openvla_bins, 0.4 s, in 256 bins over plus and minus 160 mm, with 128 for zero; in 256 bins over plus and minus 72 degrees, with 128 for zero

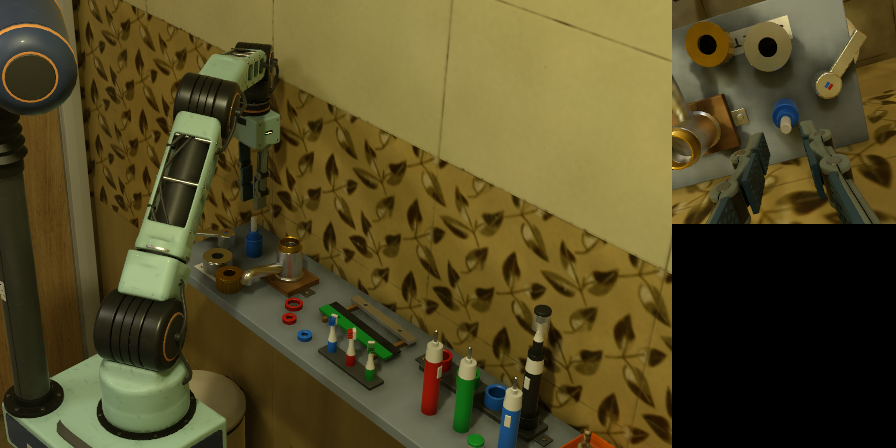R -163 -59 2165, -4 87 50, -65 -40 65, 32. Base. Camera 1181, 3 -86 -50

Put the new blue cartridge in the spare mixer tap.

128 130 130 128 128 128 59 128 128 128
